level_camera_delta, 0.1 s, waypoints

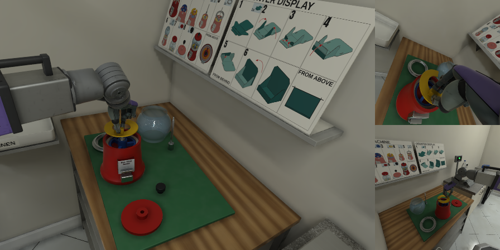R -171 424 656, 0 100 -1, -1 1 100, 7, tips 13 38 122, 23 59 122, 5 60 122, -8 29 65, -17 31 57. Base. Camera 646, 6 51 86, 99 -12 0

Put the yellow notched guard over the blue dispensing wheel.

R509515500500478502493t501518493i499490497m500488494r500500498l501500501 B500500501
